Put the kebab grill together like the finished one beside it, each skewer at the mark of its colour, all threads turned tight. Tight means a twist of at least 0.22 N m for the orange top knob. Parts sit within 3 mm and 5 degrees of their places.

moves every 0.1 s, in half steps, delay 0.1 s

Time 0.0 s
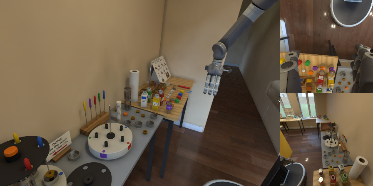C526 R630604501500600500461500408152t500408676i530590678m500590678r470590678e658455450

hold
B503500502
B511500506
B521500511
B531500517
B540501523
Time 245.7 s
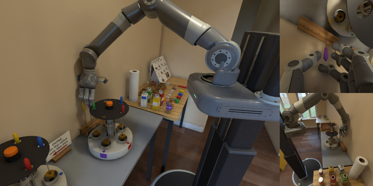C526 R426614452489599500501500400020t500477676i530524678m500521678r470488658e510483450

Rr500499498
Rt500503500
Rt500504500m500498500
Rt500505500m500497500
Rt500506499m500495500
Rm500494499r500500501
Rt500506497m500493498
Rm500493497r500500502
Rt500505496m500492496
R500498500
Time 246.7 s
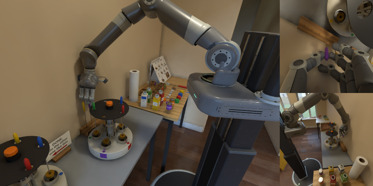C526 R426614452489599500501500400008t500483676i530524678m500515679r470488659e510483450

R500480500
R500458500t500501501m500499500r500500499
R500440500r500500498
R500430503m500499500r500499497
R499412502t500503500r500500499
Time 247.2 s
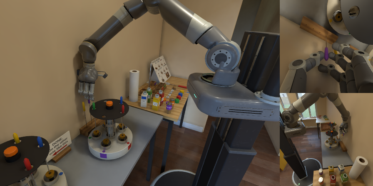C526 R426602452489599500501500400010t500482677i530524678m500516679r470488658e514477448

R500396500t500504499m500497498
R502388497500502500500t500504498m500495498r500499499
R506386492498506499500t500500499m500498499r500499500
R512388484498514499500t500500498m500496499
R520390475500522497500t500500498m500495499
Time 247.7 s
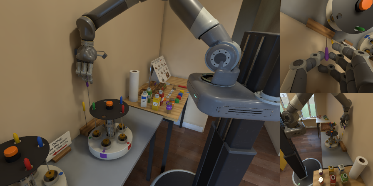C526 R427571451489599500496500400010t500482676i530524678m500516678r470488658e525462443

R532396462500532497500t500501497m500494498e545446461
R540404450501540498500t500502498m500494498
R547414440501550498500t500504499m500494498
R554426431498558499500
R560440422498562499500
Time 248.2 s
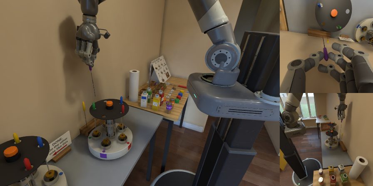C526 R439546436490599505455500411009t500482675i530524678m500514678r470488658e540446428

R565454419500564497500
R567474415500566497500
R566492414500564497500
R562508419498558499500
R557520430498548499500
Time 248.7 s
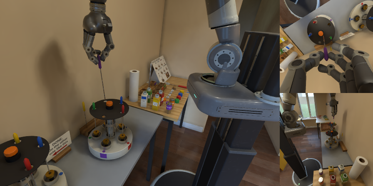C526 R457540414494599509412499452009t500482675i530524678m500514678r470488658e554438414

R543524450500532497500
R525522469500518497500
R510514485498508499500
hold
hold
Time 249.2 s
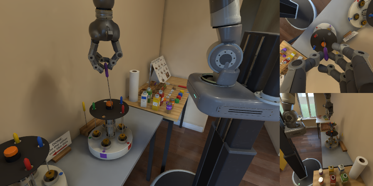C526 R463545406496599510405500468009t500482675i530524678m500514678r470488658e556437411

R500500500
R498502499
R495506494498500503500
R491512489498500506500
R489516487499500509500
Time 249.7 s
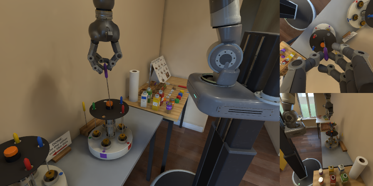C526 R462546404494599509405497468009t500482675i530524678m500514678r470488658e555437411

R488518486497500510500
R491524489499500509500
R494532491
R496546495500498503500
R497562500
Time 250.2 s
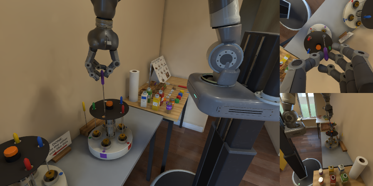C526 R460555401488599508406492467009t500482675i530524678m500514678r470488658e552438411

R500574500499500502500
R503578500
R500580500
R500580500
R500572500e457522509
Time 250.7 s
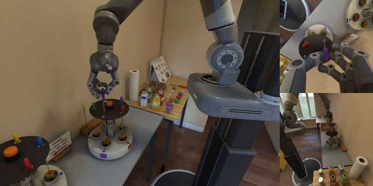C526 R459577401488599508406491467009t500482675i530524678m500514678r470488658e540443413

R503560500e463520508
R503542500e476514503
R500524500
R500510500
hold
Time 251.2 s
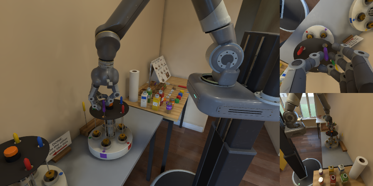C526 R460587401488599508406491467009t500482675i530524678m500514678r470488658e533447414

hold
R502510501
R500522503502500501500
R500528503
R502530501
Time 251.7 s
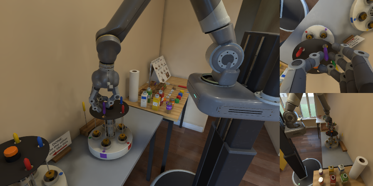C526 R460592402487599508406491467009t500482675i530524678m500514678r470488658e531449414

R503534500
R503536500500500503500
R503530500
R503522500
R502510501499500502500
